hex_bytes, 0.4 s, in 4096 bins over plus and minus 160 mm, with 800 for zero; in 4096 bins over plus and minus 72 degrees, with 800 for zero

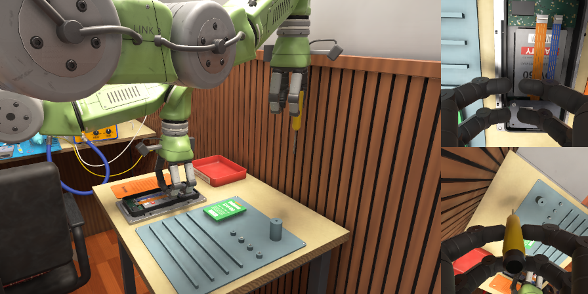R 134 157 630, 0 100 0, -38 0 -93, 11, tips 19 -14 130, 18 13 131, -18 6 130, -18 -6 130. L -113 364 693, -6 100 -4, -54 0 84, 6, tips 18 11 131, 18 -11 130, -18 -11 130, -18 11 130. Base. Camera 1218, 0 34 94, 100 0 0

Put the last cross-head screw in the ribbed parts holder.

800800800800800800FFF8008008008008008008008008008008008007EE7FC89D800800800F2D800800800800800800800800800800800800800800800
